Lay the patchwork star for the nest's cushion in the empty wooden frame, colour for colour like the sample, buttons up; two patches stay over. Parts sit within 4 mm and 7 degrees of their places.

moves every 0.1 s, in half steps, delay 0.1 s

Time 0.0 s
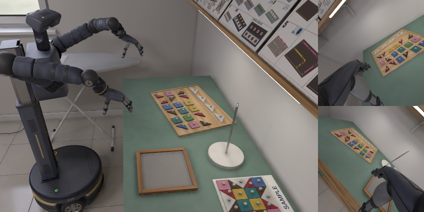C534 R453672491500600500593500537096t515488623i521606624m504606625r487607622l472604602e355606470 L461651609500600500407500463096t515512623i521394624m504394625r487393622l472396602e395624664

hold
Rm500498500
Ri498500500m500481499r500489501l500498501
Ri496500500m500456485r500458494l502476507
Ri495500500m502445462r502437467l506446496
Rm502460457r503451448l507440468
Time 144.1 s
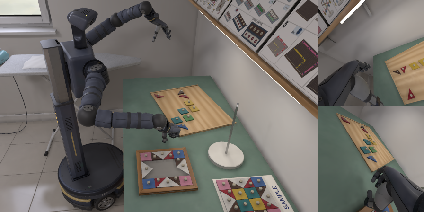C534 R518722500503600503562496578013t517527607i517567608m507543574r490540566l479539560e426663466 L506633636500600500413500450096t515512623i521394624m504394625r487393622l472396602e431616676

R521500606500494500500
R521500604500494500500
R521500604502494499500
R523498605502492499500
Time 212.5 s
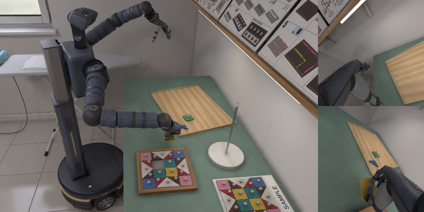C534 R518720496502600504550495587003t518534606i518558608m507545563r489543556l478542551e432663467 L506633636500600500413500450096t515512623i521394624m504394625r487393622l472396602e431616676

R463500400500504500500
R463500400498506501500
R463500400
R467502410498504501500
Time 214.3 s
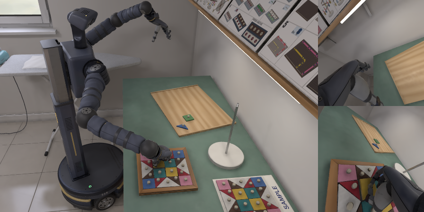C534 R505726459502600504554495584003t518534606i518558608m507545563r489543556l478542551e424666467 L506633636500600500413500450096t515512623i521394624m504394625r487393622l472396602e431616676

R500510500
R500508500
R500506500
hold
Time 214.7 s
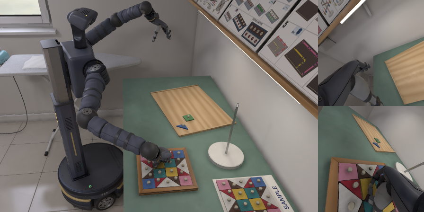C534 R505728459502600504554495584003t518534606i518558608m507545563r489543556l478542551e425667467 L506633636500600500413500450096t515512623i521394624m504394625r487393622l472396602e431616676

hold
Rt500504498i501495497
R498498501t500501499i500498499
R498496501t500499500i500501500
R500494500t500497501i500502500
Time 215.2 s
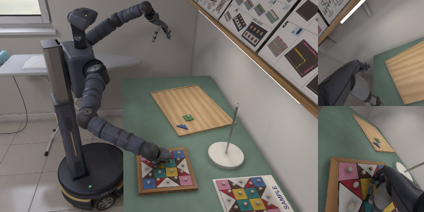C534 R505728459502600504554495584003t518534606i518558608m507545563r489543556l478542551e425667467 L506633636500600500413500450096t515512623i521394624m504394625r487393622l472396602e431616676

R500490500t500496500i500503500
R500482500t500495501i500504499
R500472500t500496500i499507499m500499505r500498504l500498504
R500464497500502500500i499505500m500499506r500499503l500499503
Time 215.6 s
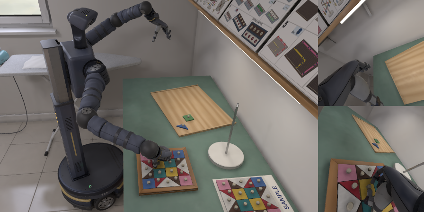C534 R505725459502600504554495584010t518529607i518562607m507545563r490543556l478542551e424667467 L506633636500600500413500450096t515512623i521394624m504394625r487393622l472396602e431616676

R505464485500510500500m500500506r500498506l501498506
R515466468500518500500m499500506r500500504l501500503
R526460448500528500500m499499505r500500504l500500503
R534450433500536500500m500499504r500500502l500500502
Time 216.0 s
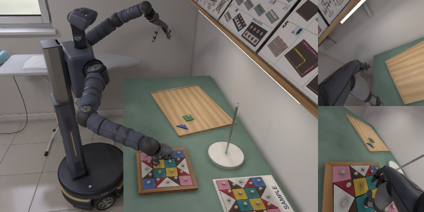C534 R507717454503600504562495579013t518527607i517566608m506544571r490541562l478540557e425664466 L506633636500600500413500450096t515512623i521394624m504394625r487393622l472396602e431616676

R536444426500542500500m500500502r500500502
R535444427498542501500r500500502l501500501
R528450438497534500500l501500501
R523460451499528498500r500499501
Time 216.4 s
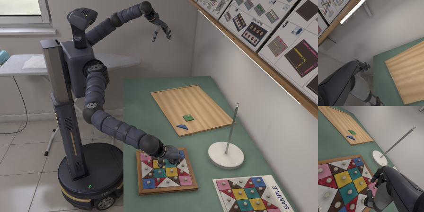C534 R515706438503600503582495557013t518527607i517567608m506543574r490541565l478540559e432660467 L506633636500600500413500450096t515512623i521394624m504394625r487393622l472396602e431616676

R517474464500520500500
R512484477500512500500r500499501
R506492489497506500500
R500496497
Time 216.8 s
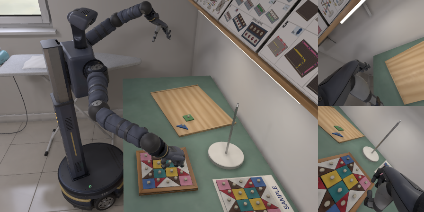C534 R518701431504600503588495546013t518527607i517567608m506543574r490540566l479539559e438658468 L506633636500600500413500450096t515512623i521394624m504394625r487393622l472396602e431616676

hold
hold
hold
hold
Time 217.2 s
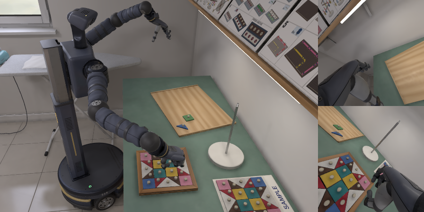C534 R518701431504600502589496546013t518527607i517567608m506543574r490540566l479540559e438658468 L506633636500600500413500450096t515512623i521394624m504394625r487393622l472396602e431616676

hold
hold
hold
hold
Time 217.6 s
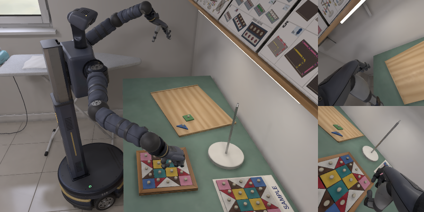C534 R518701431504600502589496546013t518527607i517567608m506543574r490540566l479540559e438658468 L506633636500600500413500450096t515512623i521394624m504394625r487393622l472396602e431616676

hold
hold
hold
hold
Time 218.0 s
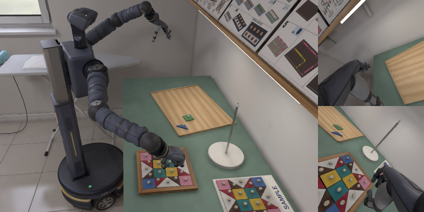C534 R518701431504600502589496546013t518527607i517567608m506543574r490540566l479540559e438658468 L506633636500600500413500450096t515512623i521394624m504394625r487393622l472396602e431616676

done
